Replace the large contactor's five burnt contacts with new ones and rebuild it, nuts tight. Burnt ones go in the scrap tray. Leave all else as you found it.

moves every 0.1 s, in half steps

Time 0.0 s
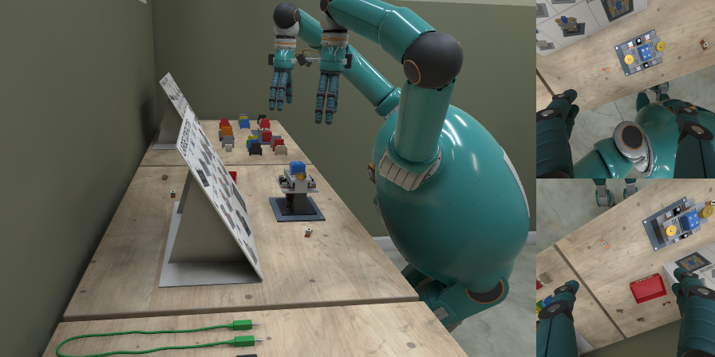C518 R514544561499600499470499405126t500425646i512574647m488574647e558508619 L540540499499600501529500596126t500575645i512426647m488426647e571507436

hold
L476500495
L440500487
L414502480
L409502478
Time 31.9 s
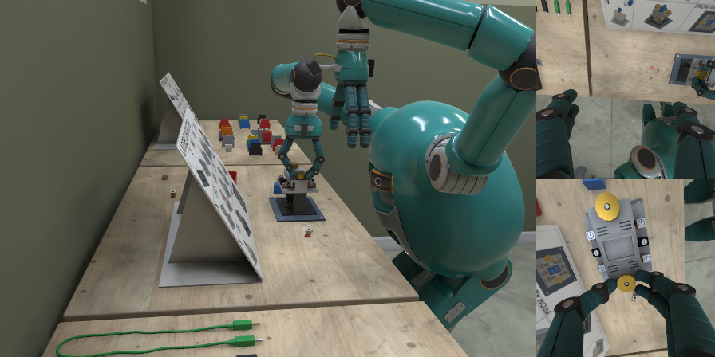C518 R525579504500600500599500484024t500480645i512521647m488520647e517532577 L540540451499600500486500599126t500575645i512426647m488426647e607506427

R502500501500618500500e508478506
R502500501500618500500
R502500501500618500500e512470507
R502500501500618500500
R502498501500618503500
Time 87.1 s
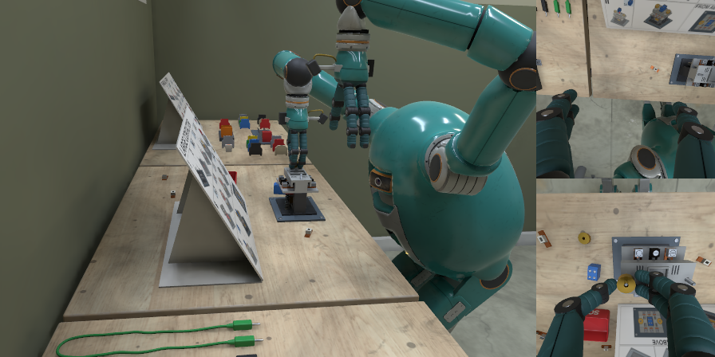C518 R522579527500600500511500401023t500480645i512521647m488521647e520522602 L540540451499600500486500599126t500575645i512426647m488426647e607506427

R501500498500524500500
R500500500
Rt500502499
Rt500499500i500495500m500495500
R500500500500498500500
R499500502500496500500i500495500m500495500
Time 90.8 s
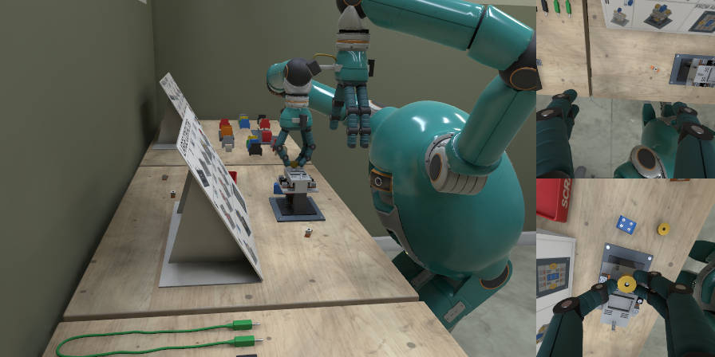C518 R522578527500600500595500533020t500480644i512518647m488518646e514534600 L540540451499600500486500599126t500575645i512426647m488426647e607506427

R500500503500612500500i500499499m500498499e510476507
R499500502500610500500t500501500
R500500503500610500500e512472507
R500500503500610500500t500502500i500499500
R502500501502610501500m500498499e515468504
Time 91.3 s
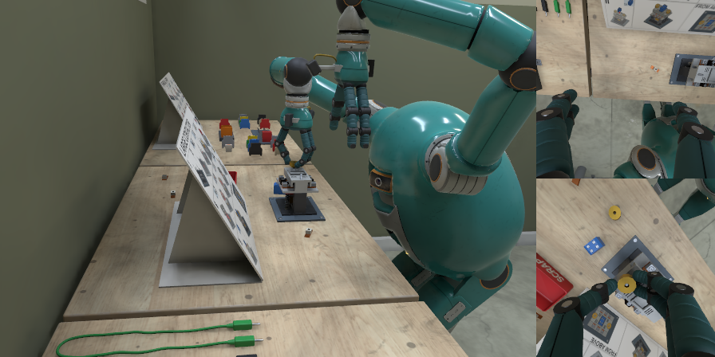C518 R522579527500600500577500436020t500481644i512517646m488518646e517528602 L540540451499600500486500599126t500575645i512426647m488426647e607506427

R500500500502612501500m500497499
R502500501500612500500
R502500501499604502500t500502499e514476505
R502500501499564502500m500497500
R502500501500524500500
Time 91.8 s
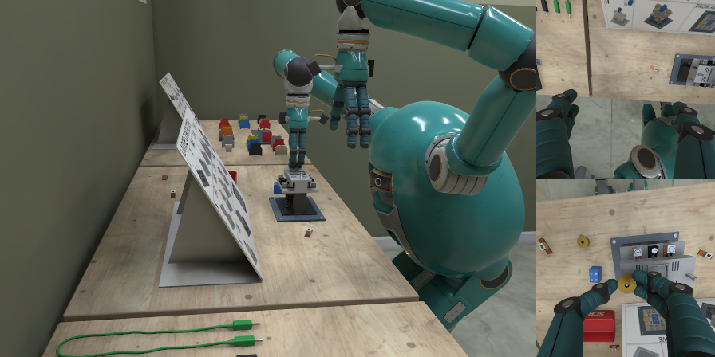C518 R522578527500600500507500400019t500481644i512517646m488518646e520521602 L540540451499600500486500599126t500575645i512426647m488426647e607506427

R499500502
Rt500502499m500496499
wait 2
R500500500500498500500t500506499i500494498m500493498
R500500500500496500500t500513496i500488496m500488496
R500500500500490500500t500517493i500485494m500485494
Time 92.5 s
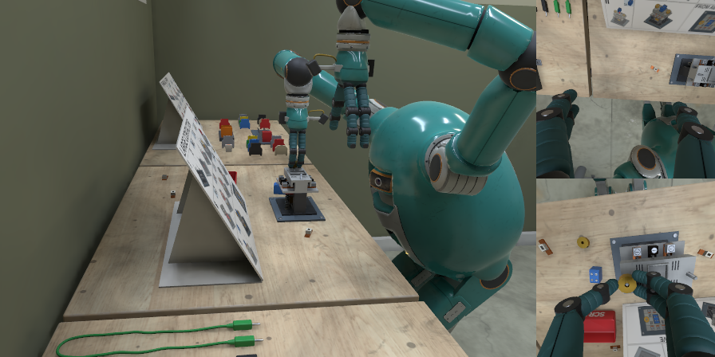C518 R522578527500600500508500400017t500482644i512516646m488517646e520522602 L540540451499600500486500599126t500575645i512426647m488426647e607506427

R500500500500476500500t500516493i500486495
R500500500500442500500t500517493i500485495m500485495
R498500499500408500500m500485495e490518497
R498500499501394498500t500518492i500485494
R498500499501390498500m500484494
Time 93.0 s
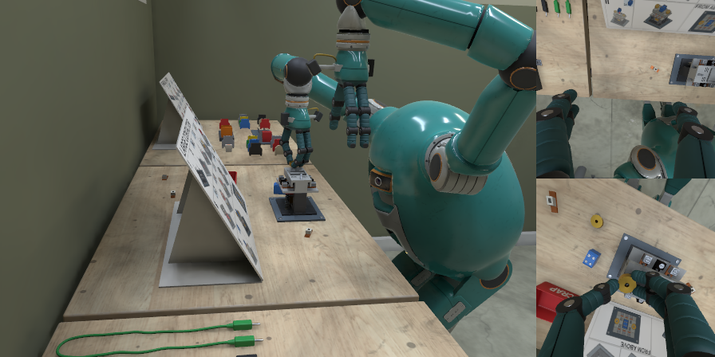C518 R522578527500600500564500423015t500483644i512515646m488516646e518526602 L540540451499600500486500599126t500575645i512426647m488426647e607506427

R498500499500390500500t500521490i500482493m500482493e488526496
R498500499500390500500t500524488i500481491m500480491
R500500500500388500500i500480491e491522496
R500500497500388500500
R500500497501390498500
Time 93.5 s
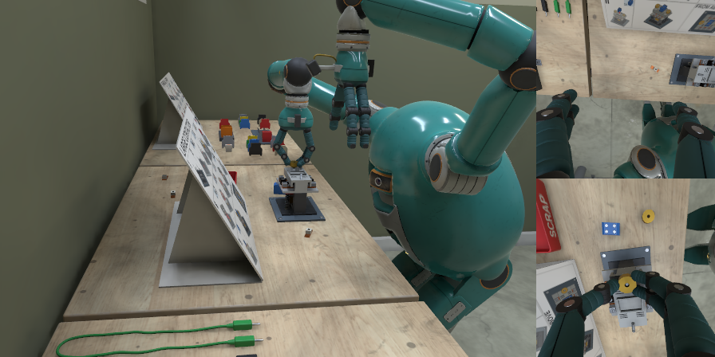C518 R522578527500600500599500515015t500483644i512515646m488516646e515533601 L540540451499600500486500599126t500575645i512426647m488426647e607506427

R500500497501390498500e492522491
R501500498500390500500
R501500498500390500500
R501500498498390499500e493522492
R501500498500396497500
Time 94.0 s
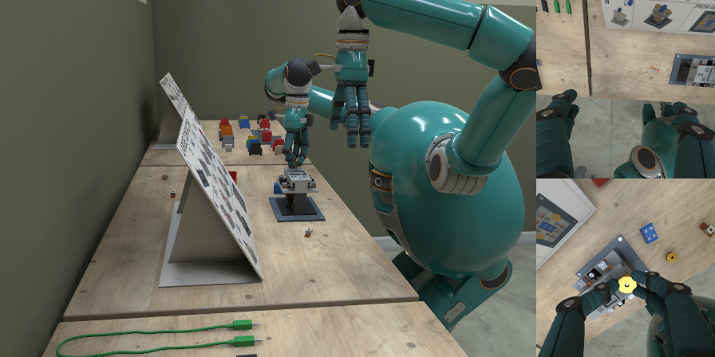C518 R522578526500600500539500592015t500483644i512515646m488516646e512539598 L540540451499600500486500599126t500575645i512426647m488426647e607506427

R501496498500434500500
R500494500
R500494500500496500500
R500498500500500500500
hold
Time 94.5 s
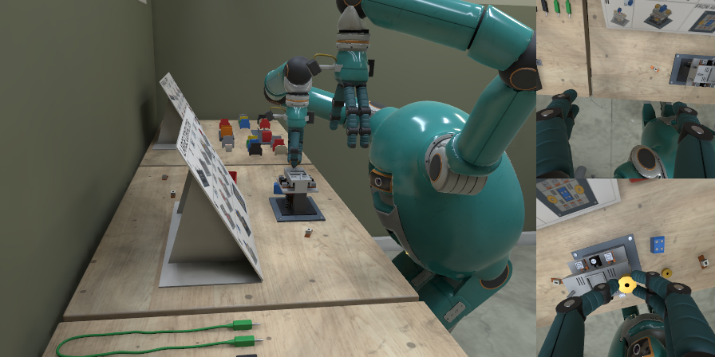C518 R522578526500600500510500599015t500483644i512515646m488516646e512541598 L540540451499600500486500599126t500575645i512426647m488426647e607506427

hold
R500492500
R500486500
R500484500
R498482503500502500500
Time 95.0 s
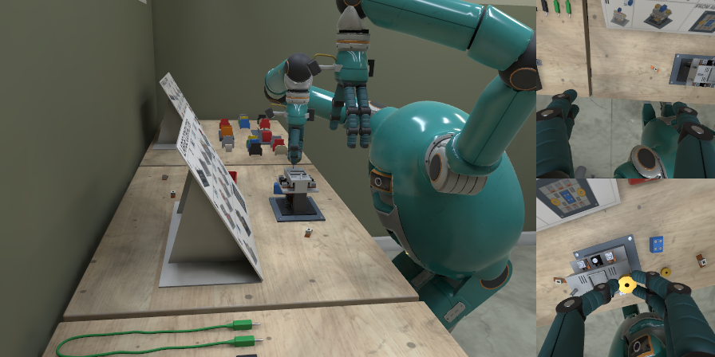C518 R522575526500600500511500599015t500483644i512515646m488516646e512540597 L540540451499600500486500599126t500575645i512426647m488426647e607506427

R486474515500512500500
R473472532500526500500e512468537
R453486555500542500500e517464563
R438508571500554500500e514488578
R437538573500560500500e508518576
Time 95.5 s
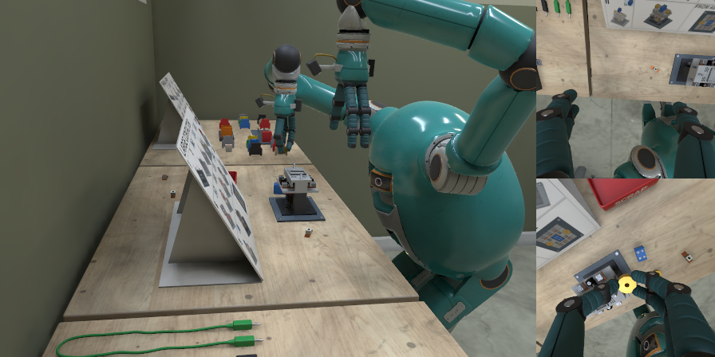C518 R513572537500600500539500592015t500483644i512515646m488516646e515534609 L540540451499600500486500599126t500575645i512426647m488426647e607506427

R443564565500562500500e505532566
R452578557502562501500e505536559
R457584550502560501500e505536549
R462586544500558500500e506536545
R467580537500552500500
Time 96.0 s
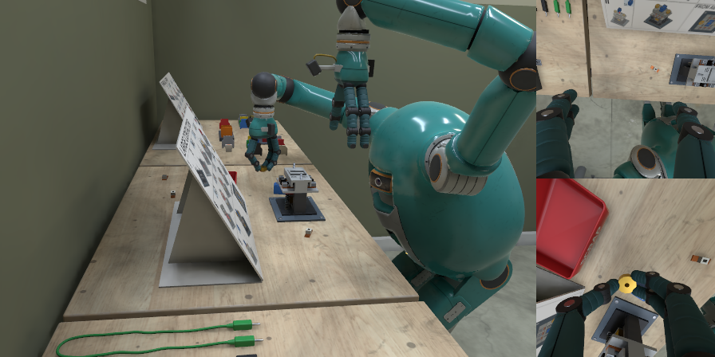C518 R500592552500600500583500556015t500483644i512515646m488516646e517544625 L540540451499600500486500599126t500575645i512426647m488426647e607506427

R478562526500540500500
R489544514500526500500
R495530506500512503500
R499524502
R500512500500500500500
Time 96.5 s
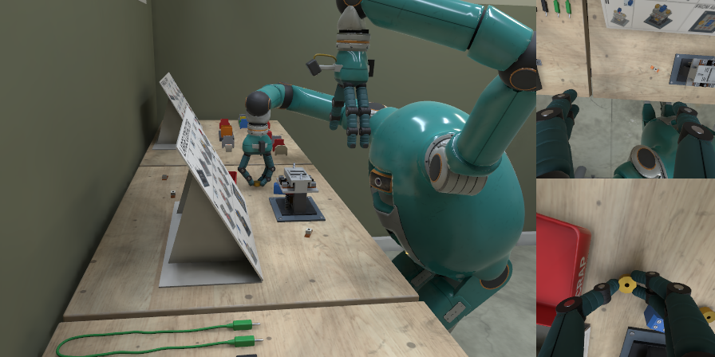C518 R496604556499600500593500537015t500483644i512515646m488516646e517549628 L540540451499600500486500599126t500575645i512426647m488426647e607506427

R500504500
hold
hold
R500500500500498500500t500513495i500490497m500490497
Rt500499500i500499500m500499500
R500498500t500498500i500501500m500501500
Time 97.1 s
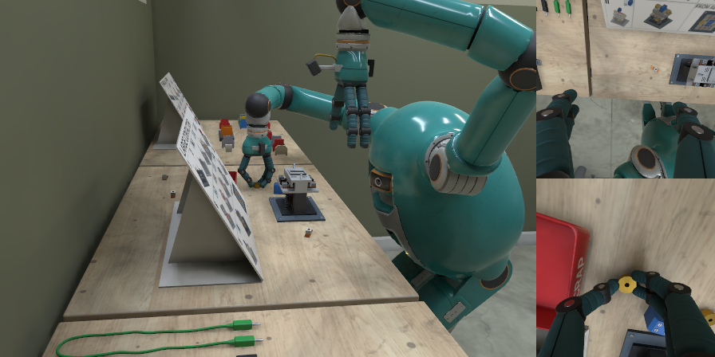C518 R496605556500600500592500538016t500483644i512516646m488516646e517550628 L540540451499600500486500599126t500575645i512426647m488426647e607506427

R501494498500502500500t500497500i500502500m500503500
R504476495t500497500i500504500m500504500
R508454489500504500500t500492500i500510500m500509500
R519436472500508500500t500483501i500518500m500517500
R528426456500510500500t500482501i500520500m500519500e496454462
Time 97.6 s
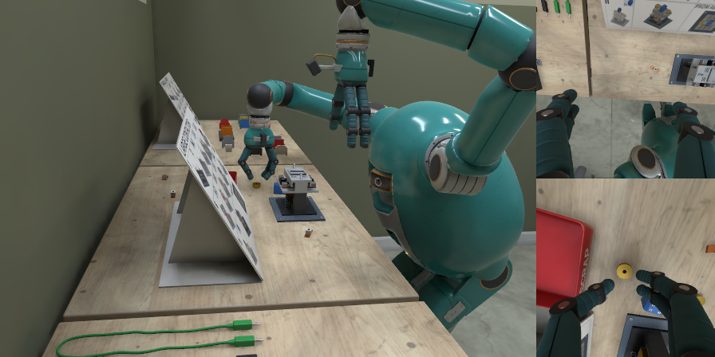C518 R498596553500600500594500535035t500473645i512525647m488525647e517546626 L540540451499600500486500599126t500575645i512426647m488426647e607506427

R534420445500512500500t500486501
R538418441500512500500
R544426435500512500500
R548434431500512500500
R552454421500514500500m500501500e501462426
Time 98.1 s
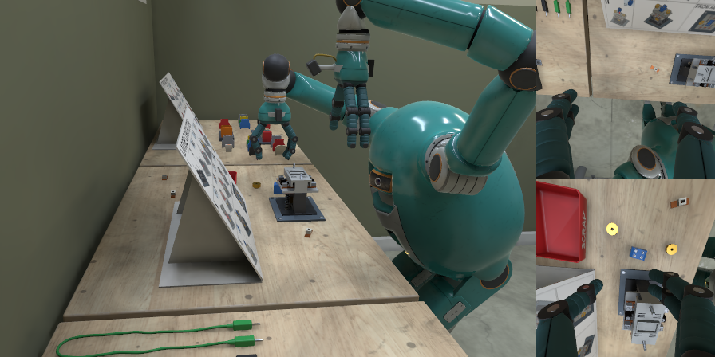C518 R509575537500600500597500524062t500460646i512539646m488539646e515534610 L540540451499600500486500599126t500575645i512426647m488426647e607506427

R557476415498514499500e503468420
R557498415498512499500e504480422
R551512423499510502500
R535520447499506502500
R520520470498504499500
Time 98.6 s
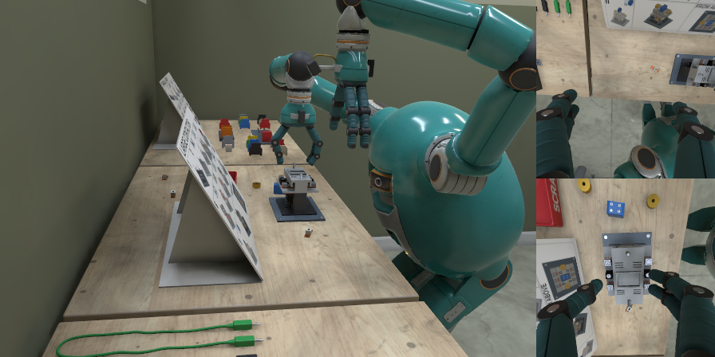C518 R523575517500600500599501514063t500459646i512540646m488540646e516529591 L540540451499600500486500599126t500575645i512426647m488426647e607506427

R507514488498502499500
hold
hold
hold
hold
R500514503
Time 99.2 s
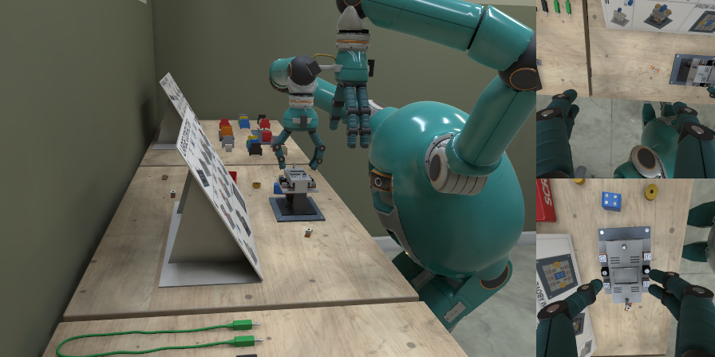C518 R524577515500600499599500513063t500459646i512540646m488540646e516530589 L540540451499600500486500599126t500575645i512426647m488426647e607506427

R499528504
R499530504
R499522502
R500512500
hold
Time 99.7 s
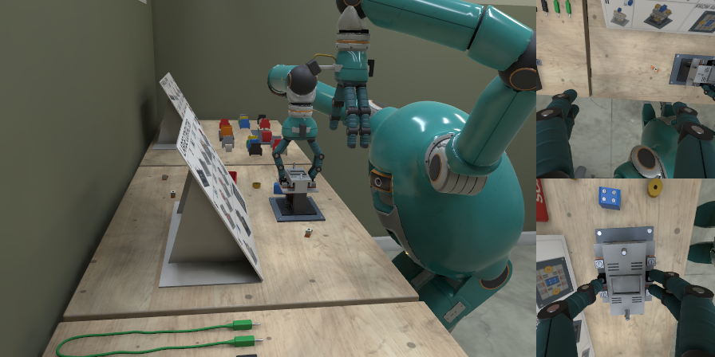C518 R524582516500600499599500513063t500459646i512540646m488540646e515533590 L540540451499600500486500599126t500575645i512426647m488426647e607506427

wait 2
Rt500505500i500495500m500495500
hold
Rt500505500i500495500m500495500
Rt500505500i500495500m500495500
Rt500505500i500495500m500495500
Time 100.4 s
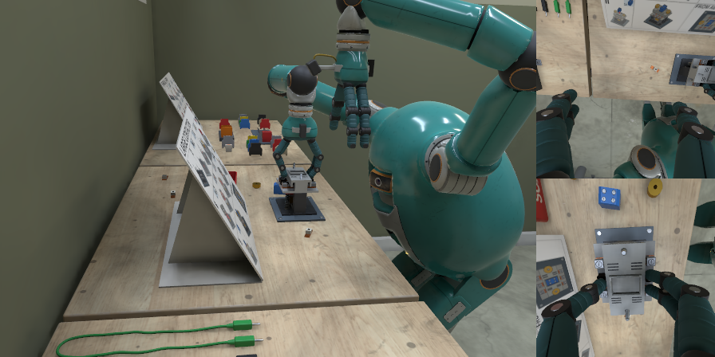C518 R524582516500600499599500513051t500465646i512534647m488534647e515533590 L540540451499600500486500599126t500575645i512426647m488426647e607506427

Rt500505500i500495500m500495500
Rt500501500i500499500m500499500
Rt500506498i500496499m500497499
Rt500511497i500493498m500493498
Rt500515496i500490498m500490498
Rt500513497
R500494500t500513497i500489498m500489498
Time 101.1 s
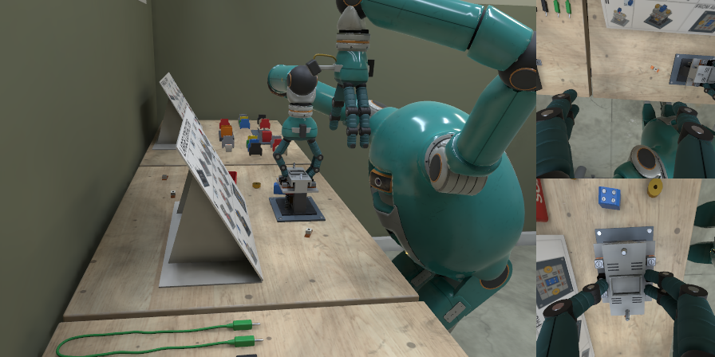C518 R524582516500600499599500513047t500468645i512532646m488532646e515533590 L540540451499600500486500599126t500575645i512426647m488426647e607506427

R500488500
R500482500
R500478500
R500472500
R500468500e508480499
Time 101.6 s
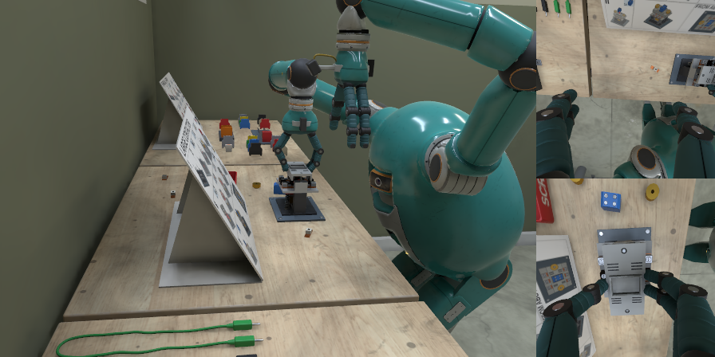C518 R524578516500600499599500513047t500468645i512532646m488532646e515531590 L540540451499600500486500599126t500575645i512426647m488426647e607506427

R500468500e510478497
R500476500
R498488499
hold
R500500500
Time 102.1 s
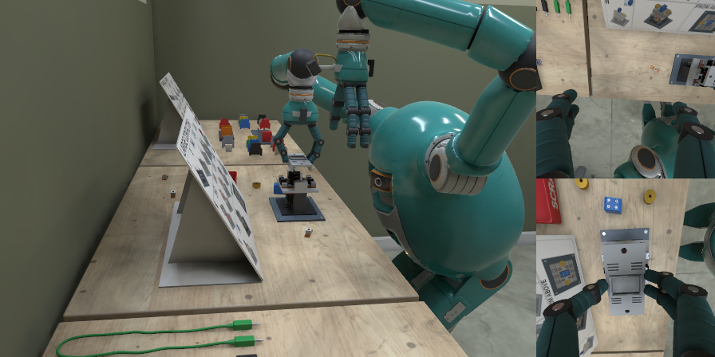C518 R524573515500600499599500513047t500468645i512532646m488532646e517528590 L540540451499600500486500599126t500575645i512426647m488426647e607506427

hold
R495494524
R479486564
R469480594e501500591
R467480603e509496597
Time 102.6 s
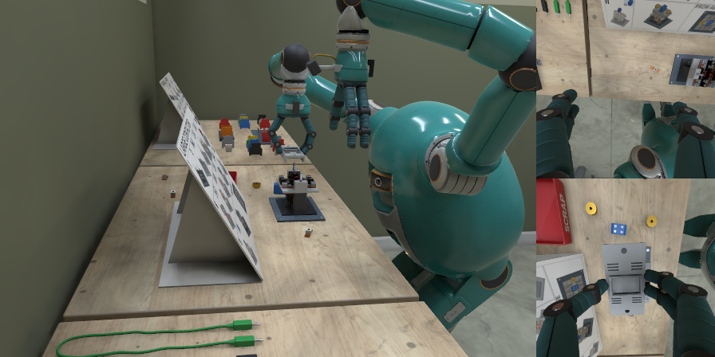C518 R519569530500600499599500513047t500468645i512532646m488532646e517528601 L540540451499600500486500599126t500575645i512426647m488426647e607506427

R467486603
R468496601503500500500
R469514600
R469532597
R471550591e526532588
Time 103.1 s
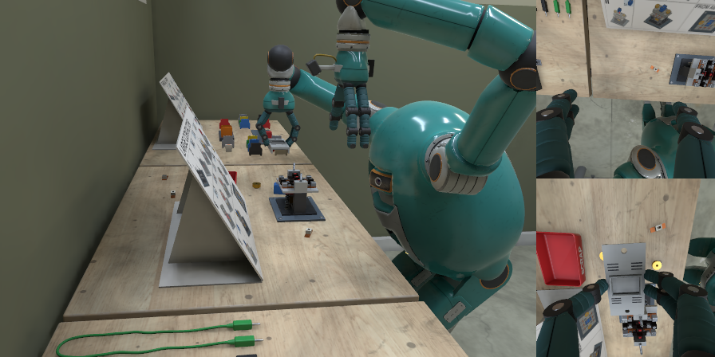C518 R510573557500600499599500513047t500468645i512532646m488532646e521533627 L540540451499600500486500599126t500575645i512426647m488426647e607506426

R474562583e530532580
R475570579e532534574
R476572577
R477572573
R478570569
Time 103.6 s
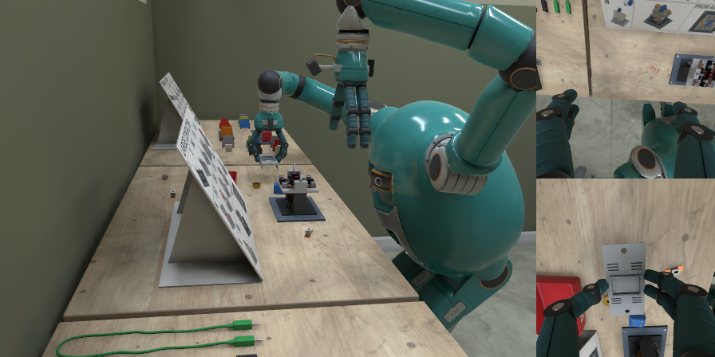C518 R504592578500600500599500513047t500468645i512532646m488532646e530542646 L540540451499600500486500599126t500575645i512426647m488426647e607506426

R483560555
R491546536
R495534516
R498528506
R499518502
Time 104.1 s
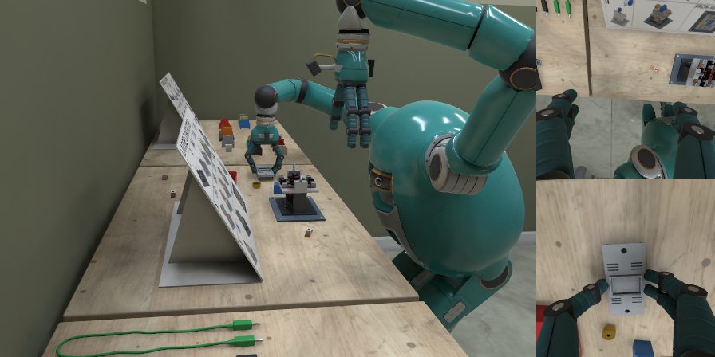C518 R502603585500600500599500513047t500468645i512532646m488532646e534547653 L540540451499600500486500599126t500575645i512426647m488426647e607506427

hold
R501500498
hold
hold
R500500500500498500500t500507499i500495499m500495499
Rt500499500i500499500m500499500
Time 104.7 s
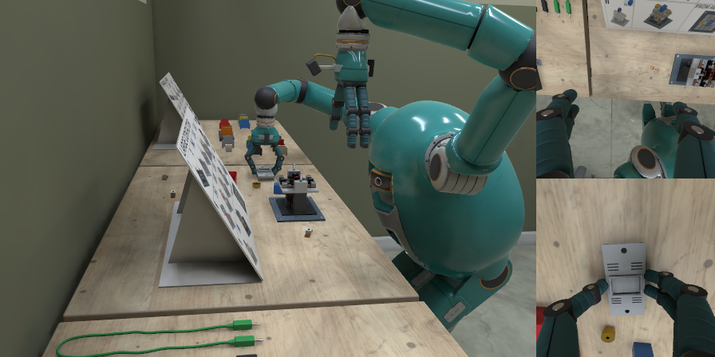C518 R502604585500600500599500514047t500468645i512532646m488532646e534547653 L540540451499600500486500599126t500575645i512426647m488426647e607506427

R500498500t500498500i500502500m500502500
R500496500t500498500i500503500m500503500
R498486499500502500500t500497500i500504500m500504500
R500476500t500494500i500506500m500506500
R500482500
